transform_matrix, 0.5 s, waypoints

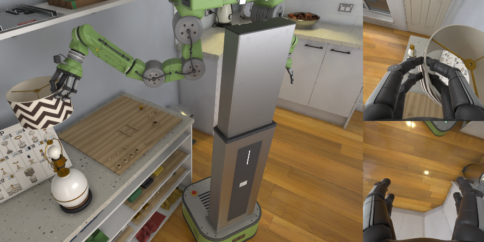R 232 -542 944, 0 0 -100, 71 71 0, 126, tips 18 -74 147, 18 74 147, -18 74 147, -18 -74 147. L 123 725 1238, -37 61 -70, 78 61 11, 0, tips 18 7 146, 18 -5 146, -18 -5 146, -18 6 147. Base. Camera -822 634 1734, 72 -32 -61, -42 -91 -3
right matrix: -0.707 0.707 -0.002 0.232 0.707 0.707 0.004 -0.542 0.004 0.001 -1.000 0.944; gripper: 0.126; thumb: 0.018 -0.074 0.147; index: 0.018 0.074 0.147; middle: -0.018 0.074 0.147; ring: -0.018 -0.074 0.147
left matrix: -0.500 0.781 -0.374 0.123 0.504 0.614 0.607 0.725 0.704 0.115 -0.701 1.238; gripper: 0.000; thumb: 0.018 0.007 0.146; index: 0.018 -0.005 0.146; middle: -0.018 -0.005 0.146; ring: -0.018 0.006 0.147
base: 0.000 0.000 0.000

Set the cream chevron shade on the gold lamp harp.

right matrix: -0.707 0.707 -0.001 0.232 0.707 0.707 0.003 -0.542 0.003 0.001 -1.000 0.944
left matrix: -0.630 0.550 -0.548 -0.013 0.324 0.828 0.458 0.708 0.706 0.111 -0.700 1.255; thumb: 0.019 -0.014 0.134; index: 0.018 0.023 0.129; middle: -0.018 0.026 0.127; ring: -0.018 -0.026 0.126
